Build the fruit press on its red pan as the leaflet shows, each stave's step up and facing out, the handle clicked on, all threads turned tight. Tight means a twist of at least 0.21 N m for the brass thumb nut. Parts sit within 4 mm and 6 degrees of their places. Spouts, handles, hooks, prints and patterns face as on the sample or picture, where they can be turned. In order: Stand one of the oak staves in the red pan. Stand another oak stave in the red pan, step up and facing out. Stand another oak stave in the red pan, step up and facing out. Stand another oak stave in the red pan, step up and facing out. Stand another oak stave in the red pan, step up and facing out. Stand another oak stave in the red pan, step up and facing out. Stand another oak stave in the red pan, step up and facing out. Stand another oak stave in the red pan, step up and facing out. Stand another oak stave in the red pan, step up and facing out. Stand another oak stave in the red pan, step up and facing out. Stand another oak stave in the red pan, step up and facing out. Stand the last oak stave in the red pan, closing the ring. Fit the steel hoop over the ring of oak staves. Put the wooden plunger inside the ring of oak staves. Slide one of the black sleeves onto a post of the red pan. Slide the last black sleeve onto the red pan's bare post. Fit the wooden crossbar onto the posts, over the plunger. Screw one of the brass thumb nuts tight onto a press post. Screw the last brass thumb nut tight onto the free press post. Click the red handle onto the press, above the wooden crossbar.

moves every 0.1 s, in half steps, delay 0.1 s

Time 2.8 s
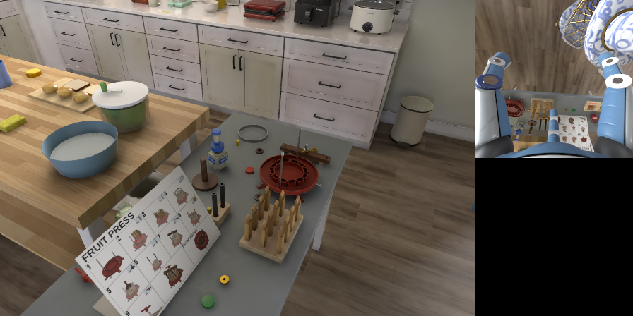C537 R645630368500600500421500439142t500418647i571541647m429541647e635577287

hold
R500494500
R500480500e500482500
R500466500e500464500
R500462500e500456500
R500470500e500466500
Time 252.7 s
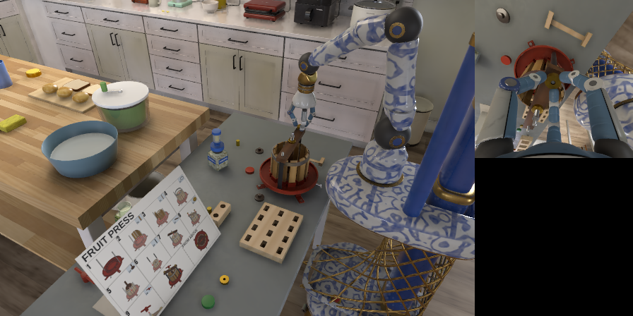C537 R563677534500600500582500443026t500477647i517509647m482511646e614570488

Rt500494500i506504500m495503500
R500500500500498500500t500496500
R500498500500478500500
R500498500500448500500
R500498500500418500500
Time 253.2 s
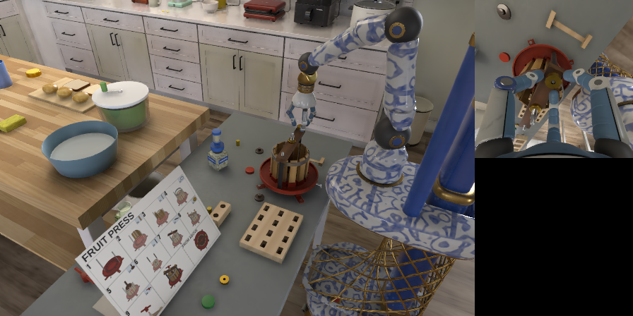C537 R563677534501600500588500453038t500473647i523513647m477513646e614570488

R502498500500398500500
R502498500500388500500
R502500500500384502500
R502500502500382502500
R500500502500382500500
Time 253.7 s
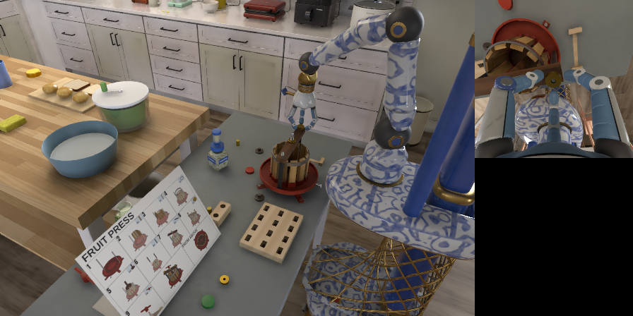C537 R563677534500600500589500545038t500473647i524513647m477513646e615569488

R500500502500384500500
R500500500500384500500
R500498500500384500500
R500498502500384500500
R500500502500382500500
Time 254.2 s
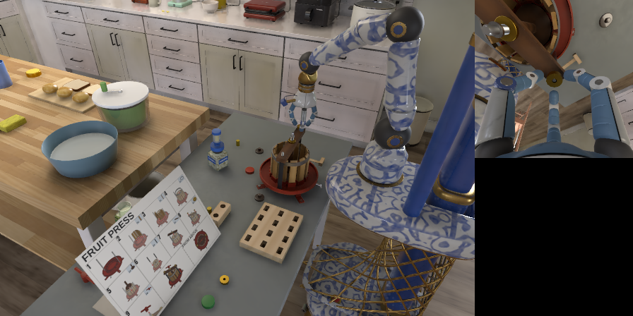C537 R563677534500600500504500600038t500473647i524513647m477513646e615570489

R500500500500382500500
R500500500500384500500
R498500500500384500500
R498500500500384500500
R498500500500384500500
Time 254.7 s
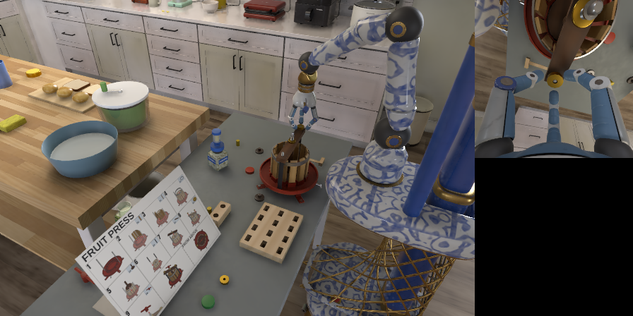C537 R563677534501600500415500552038t500473647i524513647m477513646e615570489

R500500500500384500500
R500498500500384500500
R500498500500384500500
R500500500500382500500
R498500498500382500500
